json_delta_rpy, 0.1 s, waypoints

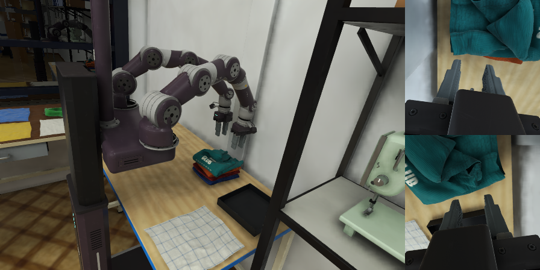R 549 -77 189, -4 6 -100, 100 -2 -4, 36. L 554 66 197, -2 -5 -100, -100 1 2, 36. Base. Camera -246 -832 711, 55 73 -41, 82 -56 11

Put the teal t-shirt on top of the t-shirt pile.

{"right": {"position": {"x": -8.4, "y": -8.8, "z": 16.0}, "rotation": {"roll": -0.1, "pitch": 0.2, "yaw": 0.0}}, "left": {"position": {"x": -10.0, "y": -0.5, "z": 12.0}}, "base": {"forward": 0.4, "left": -0.7, "turn_left": 0.0}}
